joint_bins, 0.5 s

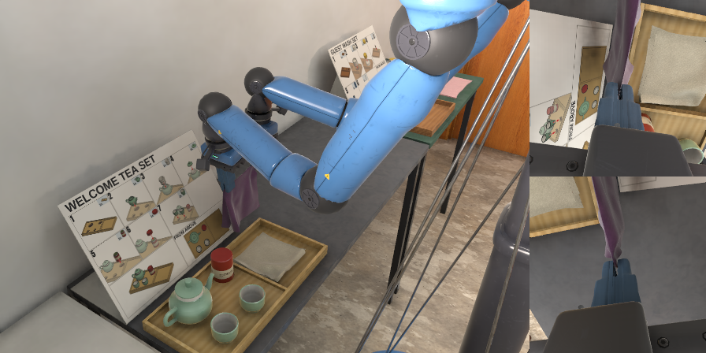R joints -21 24 83 3 -105 -68, 544 -22 188, 0 5 -100, 100 -1 0, 3. L joints -10 19 89 9 -107 -78, 543 105 186, 1 -16 -99, -100 0 -1, 3. Torso joints 806. Base. Camera -108 905 863, 47 -70 -54, -83 -56 1

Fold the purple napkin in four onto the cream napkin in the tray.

128 128 128 128 128 128 11 128 128 128 128 128 128 12 128 126 165 128
